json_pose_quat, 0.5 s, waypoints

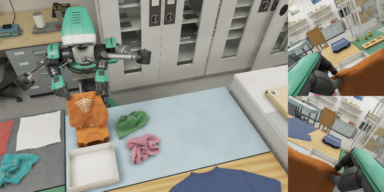R 595 -81 1117, 32 27 -91, 94 5 35, 0, tips 17 41 123, 16 58 125, 7 45 63, -11 42 56, -22 41 51. L 589 82 1114, 36 -23 -91, -93 -5 -35, 0, tips 17 -41 123, 16 -56 125, 6 -45 63, -10 -43 56, -22 -42 51. Base. Camera 1596 173 2077, -69 13 -71, 19 98 -1
{"right": {"position": [0.595, -0.081, 1.117], "rotation": [0.030, 0.657, 0.723, 0.213], "gripper": 0.000, "thumb": [0.017, 0.041, 0.123], "index": [0.016, 0.058, 0.125], "middle": [0.007, 0.045, 0.063], "ring": [-0.011, 0.042, 0.056], "little": [-0.022, 0.041, 0.051]}, "left": {"position": [0.589, 0.082, 1.114], "rotation": [0.045, -0.692, 0.688, -0.212], "gripper": 0.000, "thumb": [0.017, -0.041, 0.123], "index": [0.016, -0.056, 0.125], "middle": [0.006, -0.045, 0.063], "ring": [-0.010, -0.043, 0.056], "little": [-0.022, -0.042, 0.051]}, "base": [0.000, 0.000, 0.000]}

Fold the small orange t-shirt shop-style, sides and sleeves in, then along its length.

{"right": {"position": [0.585, -0.081, 1.135], "rotation": [0.012, 0.666, 0.721, 0.192], "thumb": [0.020, 0.074, 0.104], "index": [0.023, 0.023, 0.105], "ring": [-0.011, 0.043, 0.056], "little": [-0.021, 0.041, 0.052]}, "left": {"position": [0.581, 0.082, 1.132], "rotation": [0.024, -0.698, 0.689, -0.194], "thumb": [0.021, -0.074, 0.104], "index": [0.023, -0.022, 0.105], "little": [-0.021, -0.042, 0.051]}}
